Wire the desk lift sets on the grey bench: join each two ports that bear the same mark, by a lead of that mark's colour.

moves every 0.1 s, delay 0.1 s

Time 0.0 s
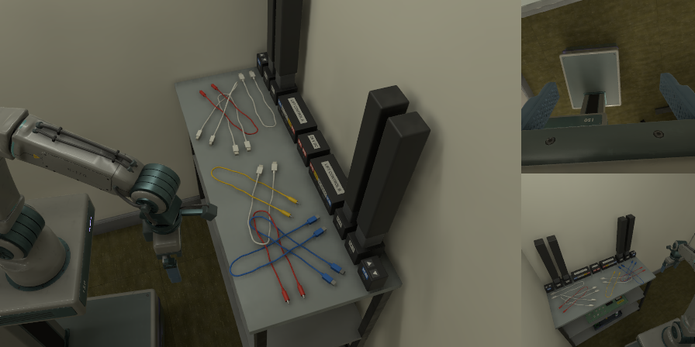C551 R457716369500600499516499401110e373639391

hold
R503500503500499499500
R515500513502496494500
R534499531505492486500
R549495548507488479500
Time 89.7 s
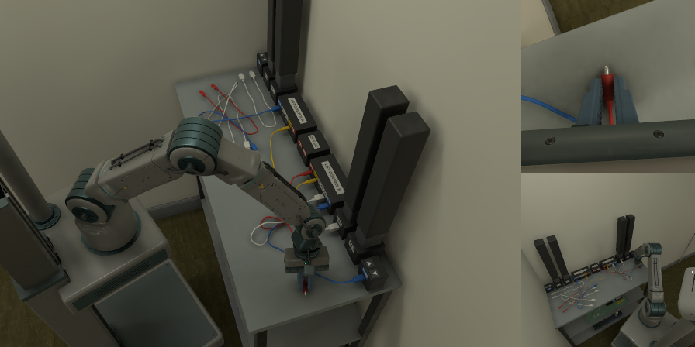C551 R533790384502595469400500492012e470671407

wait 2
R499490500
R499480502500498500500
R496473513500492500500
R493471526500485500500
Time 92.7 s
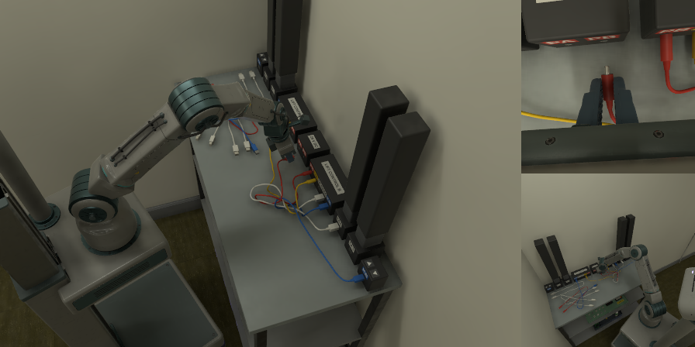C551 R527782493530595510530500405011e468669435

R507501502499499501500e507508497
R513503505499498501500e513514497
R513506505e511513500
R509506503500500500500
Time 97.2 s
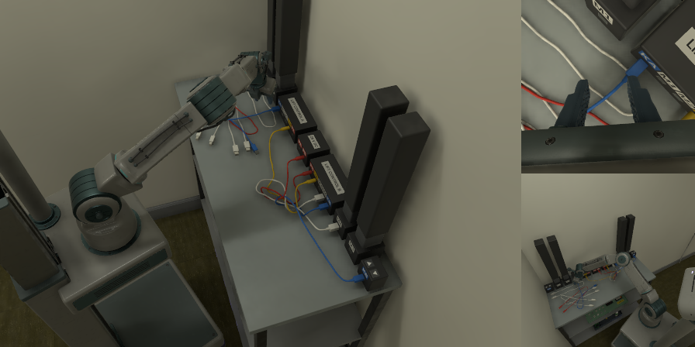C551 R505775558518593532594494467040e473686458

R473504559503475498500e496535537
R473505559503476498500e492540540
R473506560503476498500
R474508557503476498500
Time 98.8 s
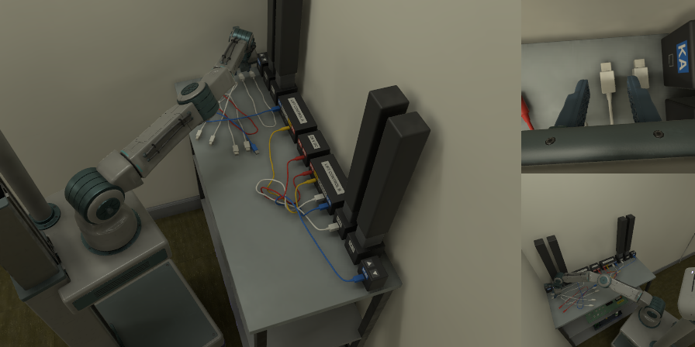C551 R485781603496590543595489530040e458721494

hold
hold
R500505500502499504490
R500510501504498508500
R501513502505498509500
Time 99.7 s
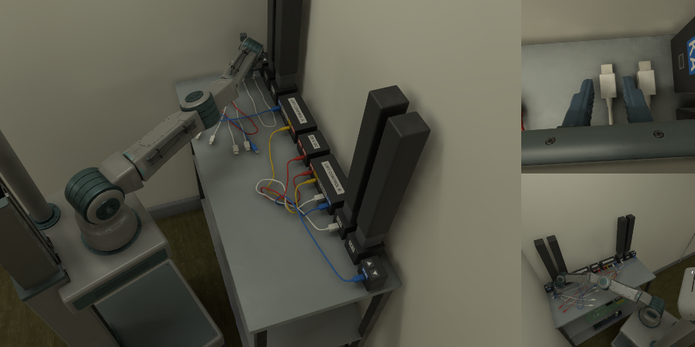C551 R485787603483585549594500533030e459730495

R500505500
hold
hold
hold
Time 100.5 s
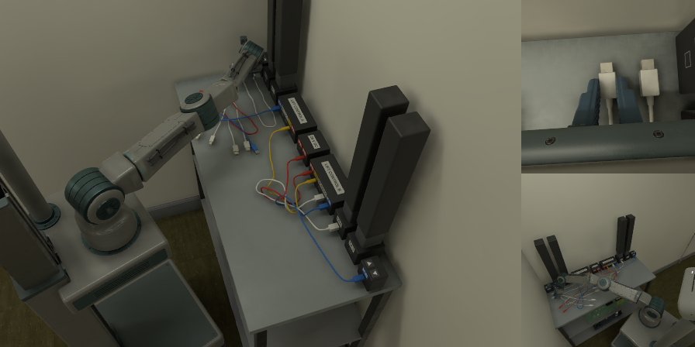C551 R485790603483585549594500533017e458732495

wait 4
R499500500
hold
hold
hold
R500491500
R500480500
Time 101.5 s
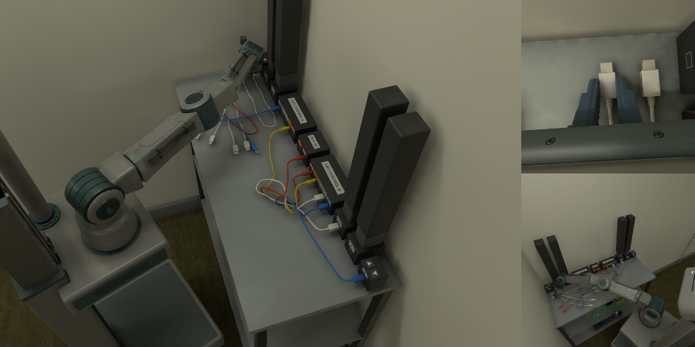C551 R485790603483585549594500534017e458731495

R498467497501502500500
R497458494501503501500
R497449491501504501500e515465480
R495444492501504501500e511465480
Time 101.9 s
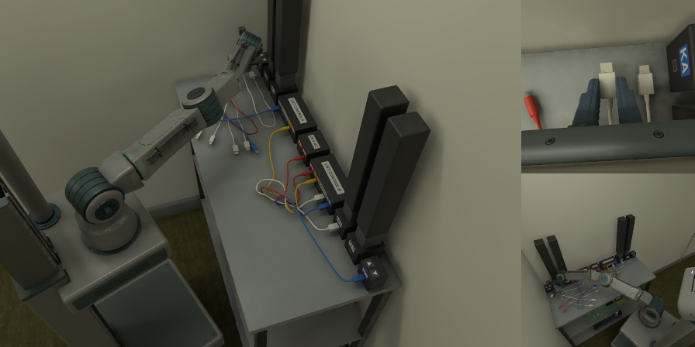C551 R484777602484585550595500531017e462722491

R495442491502504501500e508463481
R495442489502505501500e505462481
R496442488502505500500e502464481
R497442488503505500500
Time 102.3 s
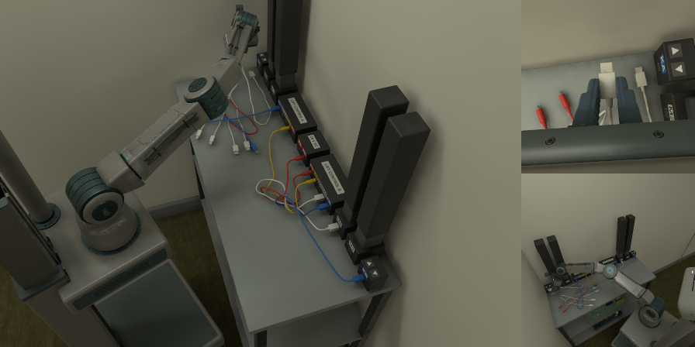C551 R482752598486583554597500524017e466705482

R497442487504505501500
R497443486504506501500
R498444484504507501500
R498444483505507501500
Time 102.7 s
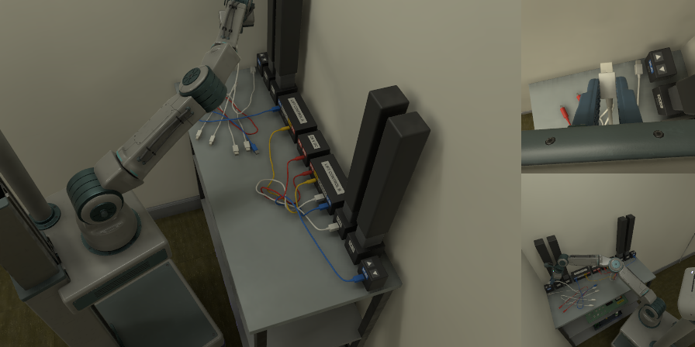C551 R481727593491580559599500516017e466690473

R500444481505507501500e497472475
R500445479505507501500
R501447477505507500500
R502447475505508500500
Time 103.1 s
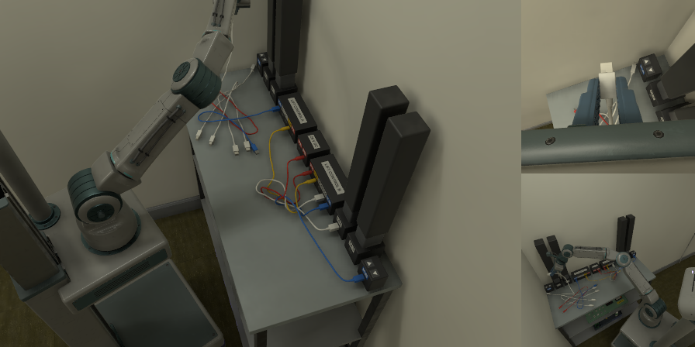C551 R481702585497575566600500504017e464676462

R503448472505509500500
R505451469504509500500e488475469
R506453465503509500500e487477468
R507456462503510500500e484476467
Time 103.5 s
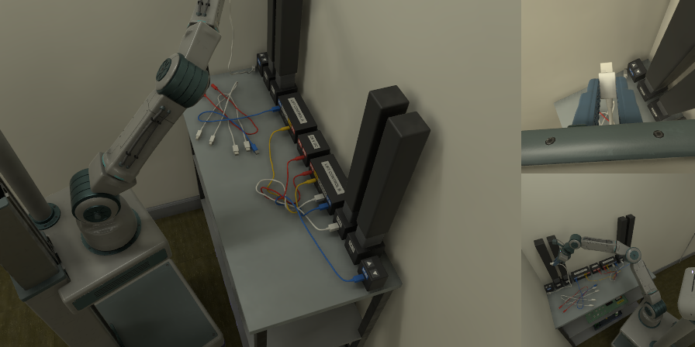C551 R482679572506570571600500491017e458664449

R508460459502510499500e481477467
R509463456501510499500e480480468
R512467454500511500500e480482469
R513471451499511501500e480483470
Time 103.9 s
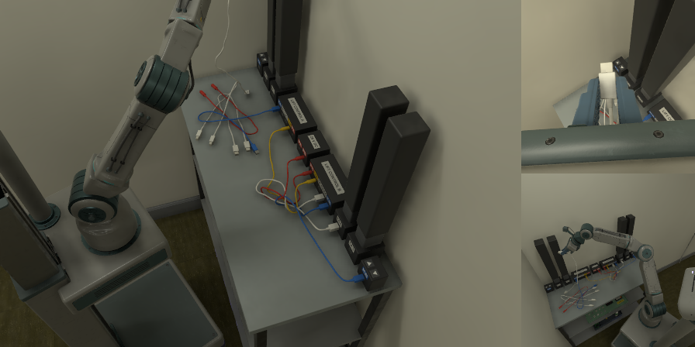C551 R485661554518567572597500476017e450654434

R513474450498511501500e479485472
R514476449497511501500e479488474
R515479448497511501500e480490476
R515481446497511501500e482492478
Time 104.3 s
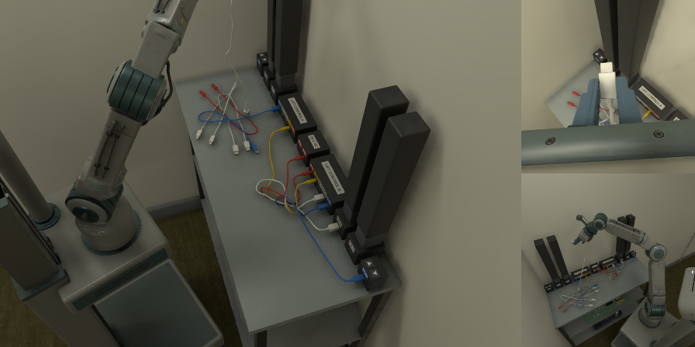C551 R491649532529569566592500460017e441647421

R516483445496511502500
R517484446496511502500
R517486446496511502500
R517487445496511503500
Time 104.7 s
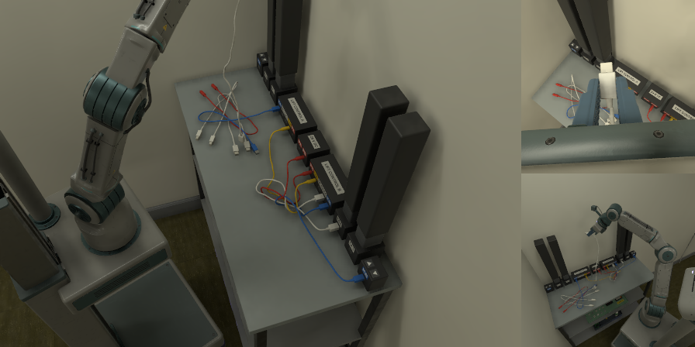C551 R498641508537573557584500445017e434644412

R518490444496511503500
R519493445496511503500e496500487
R519497444496511503500e498502486
R519502444497511503500e497502485
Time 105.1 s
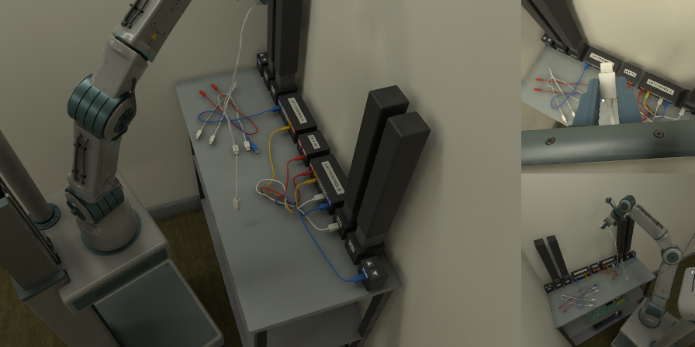C551 R505637484543577547573500432017e430644407

R520508445497511503500e496502483
R520515447497511503500e495502481
R520523450497511503500e493503478
R518530454498510503500
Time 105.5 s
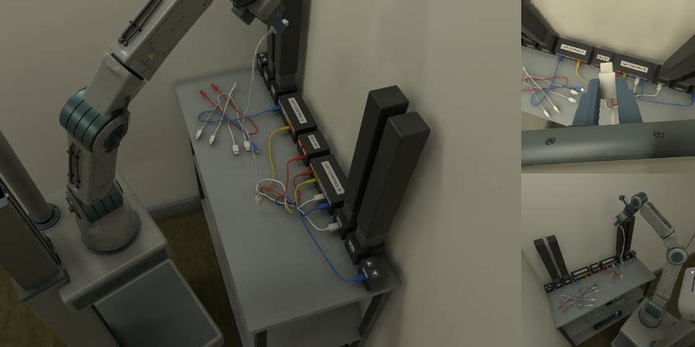C551 R513640460546581536561500421017e428645399

R517536458499509502500
R517540461499509501500
R515544466499508501500
R514547469499507501500
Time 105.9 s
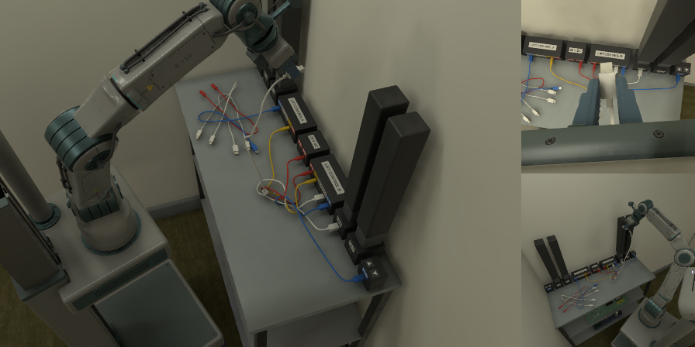C551 R521656441548583527549500413017e424646388

R514549472500506500500
R513550473500505500500e496509480
R512551476500505500500e499509482
R512553478500505500500e500508485
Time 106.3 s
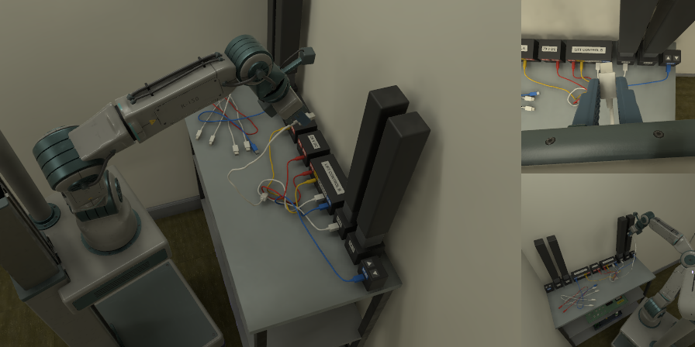C551 R527677428550584522541500409017e420650379

R511554479500504500500e502508487
R510553480500504500500e504508488
R510554481500503500500
R509555483500503500500
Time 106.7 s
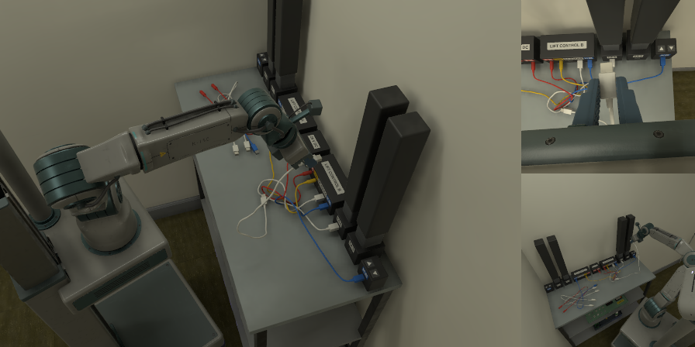C551 R532701419551584519535500406017e421653373

R509555484
R510554485499502500500e515511492
R510555486
R510556487500501500500
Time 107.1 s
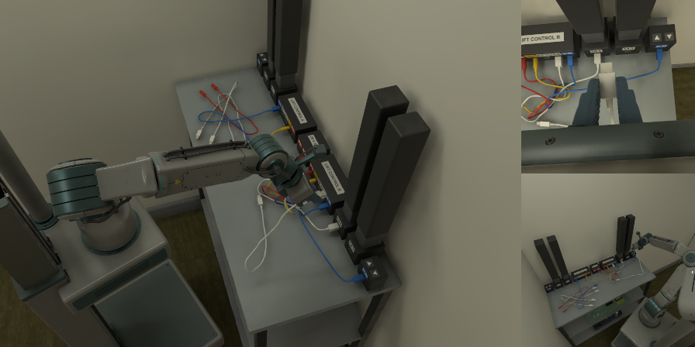C551 R536725411552584517532500405017e426658369

R511556489500501500500
R513556491e527516497
R514556494e530519498
R515555495e532520501
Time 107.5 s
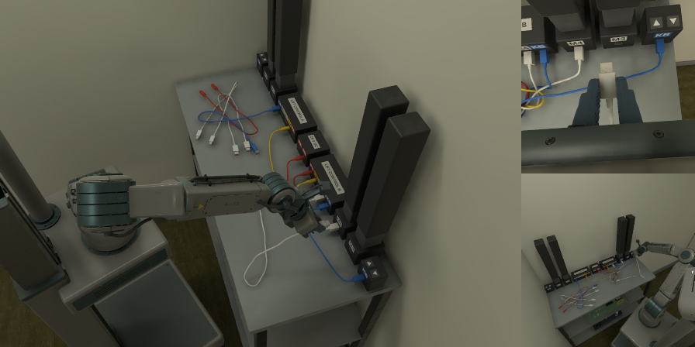C551 R541751407551584517531500405017e437664367

R517554496e535521505
R519553498e536523507
R517544500e531520509
R512532500e522515509
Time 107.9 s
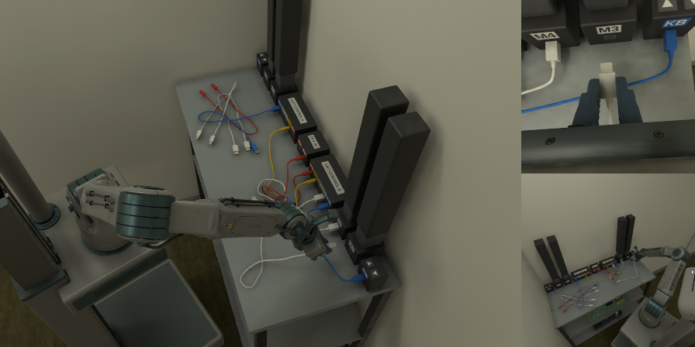C551 R549775405551584517531500405017e452674368

R506516500e512507506
Re504502502
hold
hold
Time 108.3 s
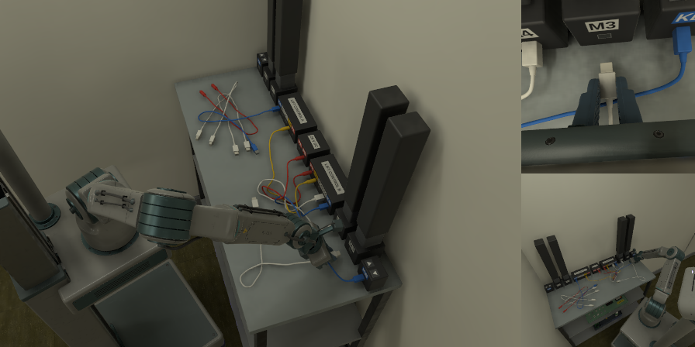C551 R552784405552584517531500405017e459678370

hold
hold
R511499504500500499500
R520499507501500499500
R518501507
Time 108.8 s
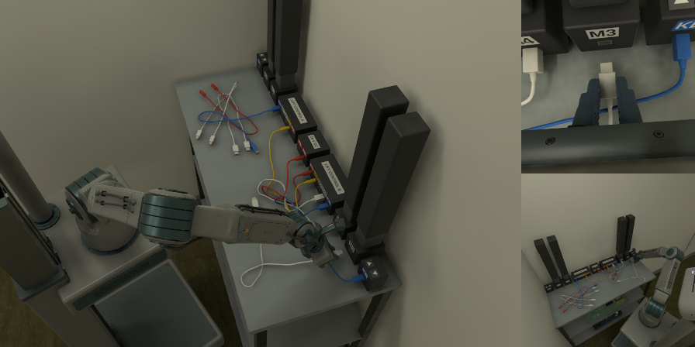C551 R555783406552584517531500405017e459679371

R511502503
R507502502
R506502502
R505501502
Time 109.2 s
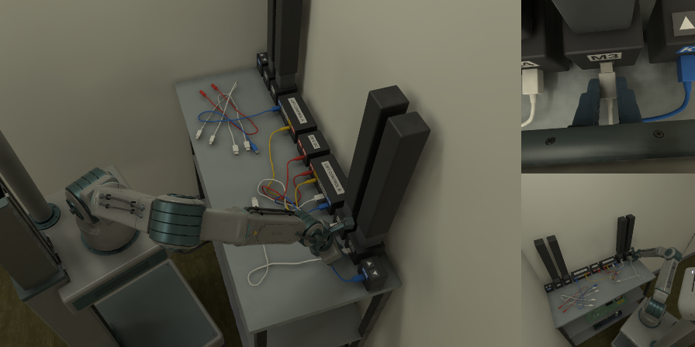C551 R560785408552584517531500405017e463684370

R505500502
R505500502
R504500501
Re501503499
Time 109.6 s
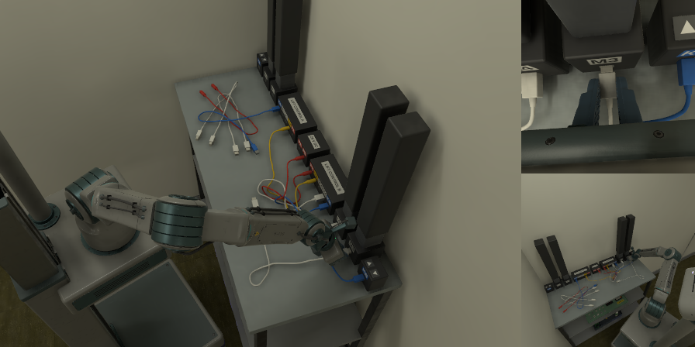C551 R561785408552584517531500405017e464685371

hold
hold
R506500502
R509500503
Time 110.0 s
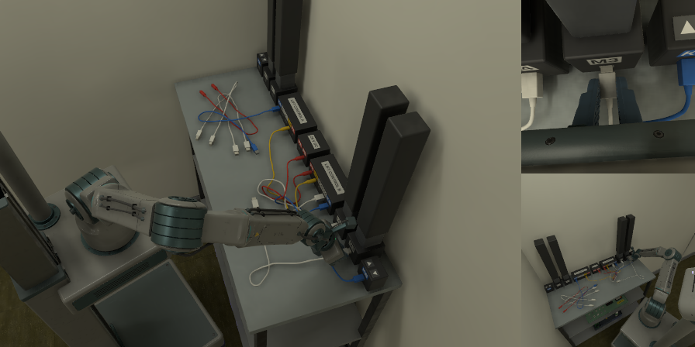C551 R561785408552584517531500405017e464685370

R512500504
R516500506
R516500505
R511500504
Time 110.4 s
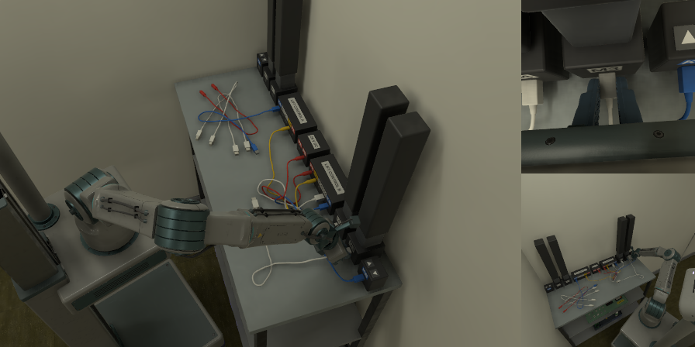C551 R562784408550585516531500405017e465687370

R507500502
R502500501
R500500500
R500500500
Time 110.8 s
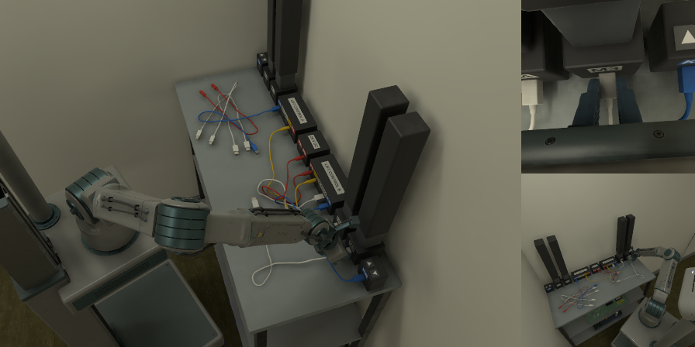C551 R562785408551584517531500405017e465686371

hold
R500500500
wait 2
R500500500500500500510
R500500501500500500508
hold
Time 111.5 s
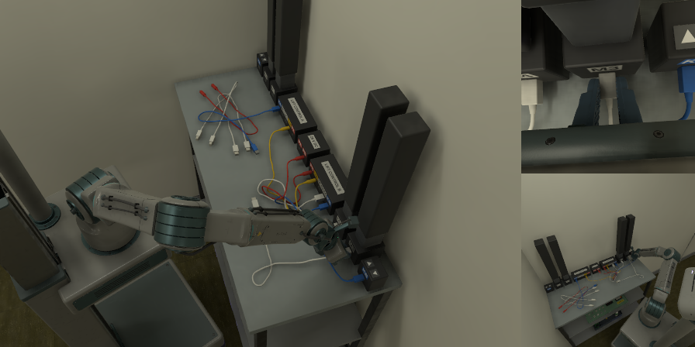C551 R562785408552584517531500405017e465686371

hold
hold
hold
R494490498e491493495
R486481498500498500500e484488491
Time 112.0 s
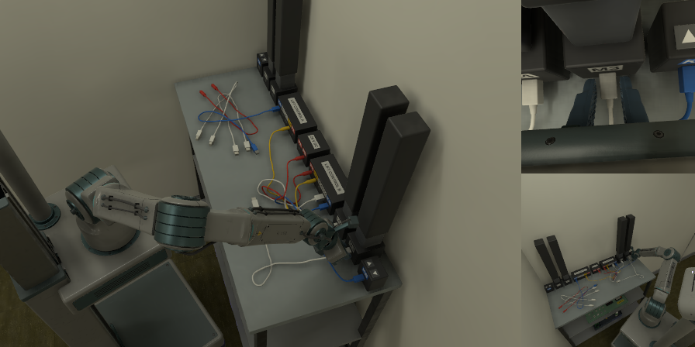C551 R562785408552584517531500405025e465686371

R476478508500489501500e479495479
R467482521499478502515e478507469
R457488531498469502500e479516467
R449493537498464502500
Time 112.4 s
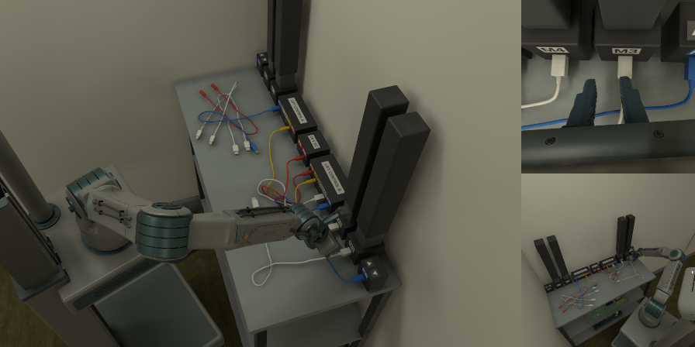C551 R553777412547585525546500411027e456684363

R446498540498462503500
R446501540498462503500
R446504540497463502500e503521489
R445506540497463502500e509521495
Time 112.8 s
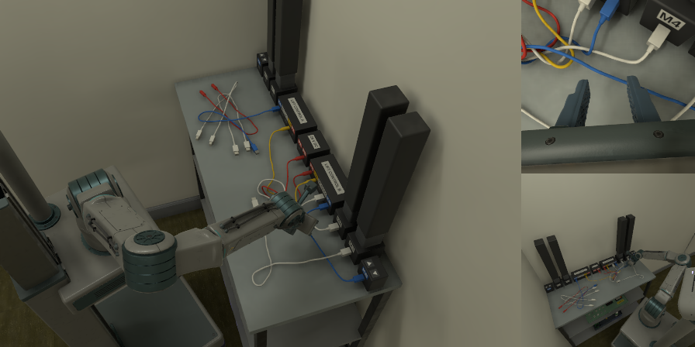C551 R530775429526587542585500448040e451692353

R445508540497462501500e514518502
R448510539497464501500e518515508
R458512531497470501500e520513511
R470513522498478500500e517512510
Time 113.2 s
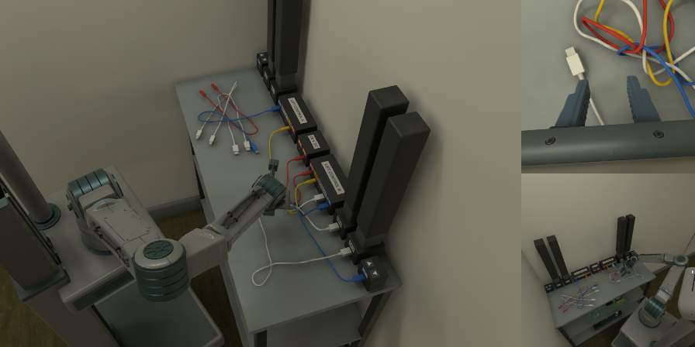C551 R507778446500590544600499501040e457699353

R484509511499488500500
hold
hold
hold
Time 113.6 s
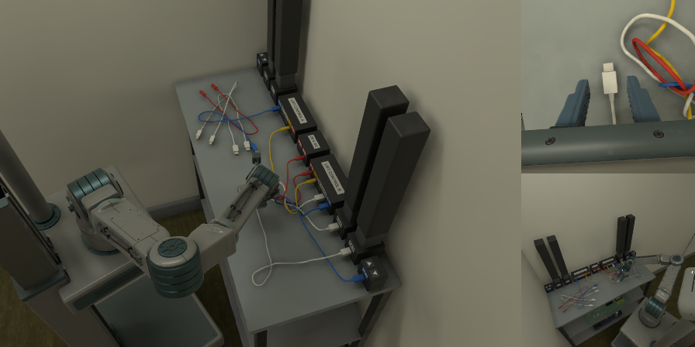C551 R499782452491591541598500522040e461702356

R500510501499499500490
R500519502498497500500
R500518502
R500513501
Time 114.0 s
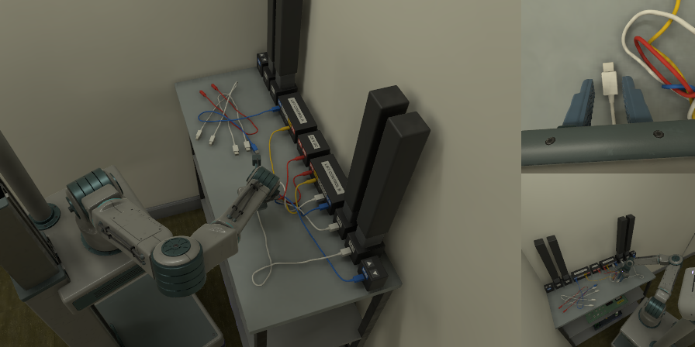C551 R499786453490591540597500524030e463703357

R499508500
R500504500
R500502500
hold
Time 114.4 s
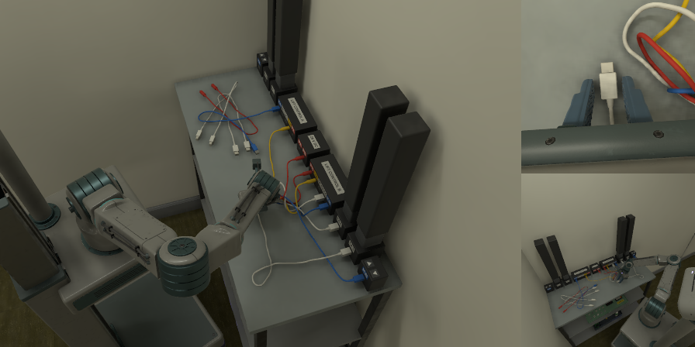C551 R499790453490591540597500524030e464705358

hold
R500500500499500500470
hold
hold
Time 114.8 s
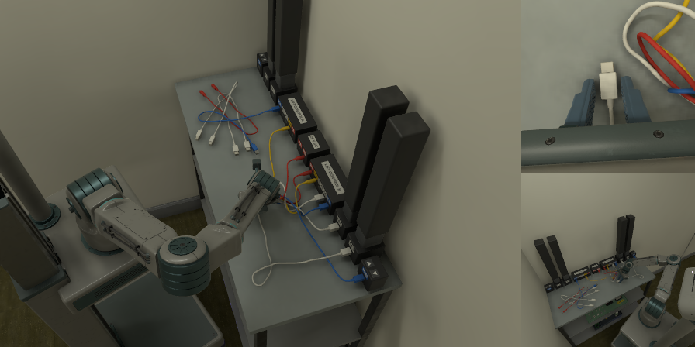C551 R499790453490592539597501524017e465705358

hold
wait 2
R500490500
R501480500501502500500
R507476501501512500500e491483499
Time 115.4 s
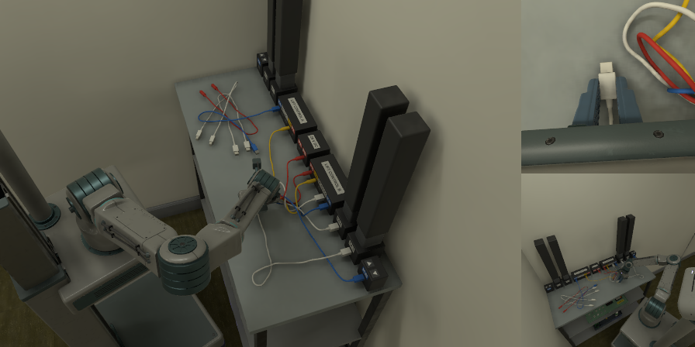C551 R499789453490592539597501524017e464704358

R514476502500523500500e490474503
R521475504500531500500e490465511
R527476505500535500500e491459519
R532481506500537500500e495459527
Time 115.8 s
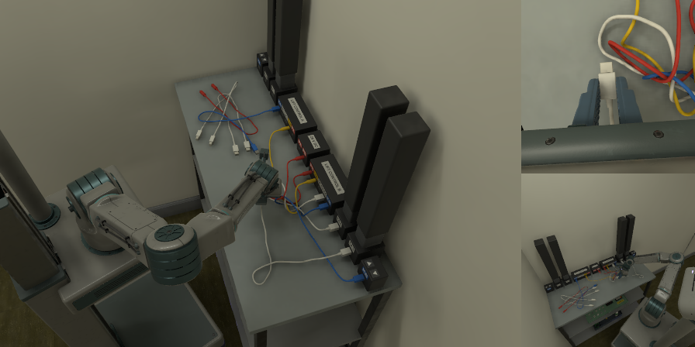C551 R504778454502591540600500494017e460693360

R535488507501538500500e499460536
R536499508501538499500e504463546
R536508508500537499500e510469555
R534516508500537500500e513476561
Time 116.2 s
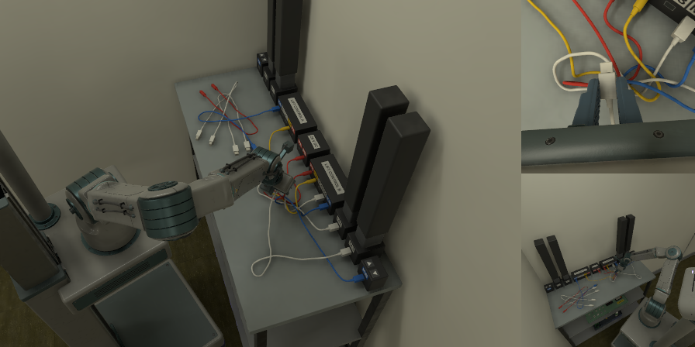C551 R519773456524591534581501441017e460676375

R531521507500537500500e515484562
R524519506500531499500e514493552
R517515504500523499500e512500536
R509509501500513500500
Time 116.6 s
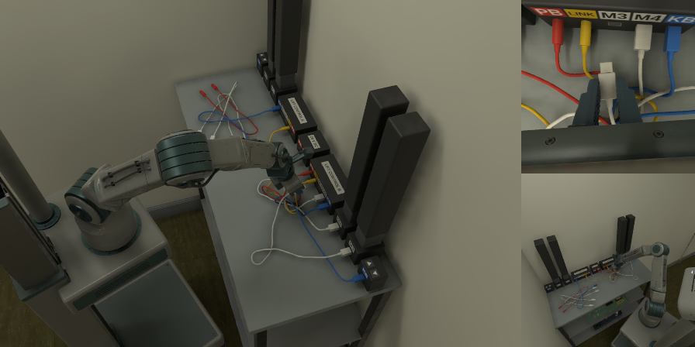C551 R532780460538591518541501409017e466669400

hold
hold
hold
hold
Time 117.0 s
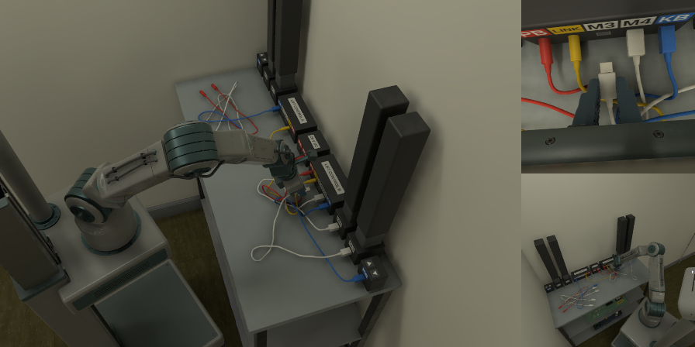C551 R535783460540591514531501405017e468669404

R511501504500500499500
R520502507
R518504507500500499500
R511505504
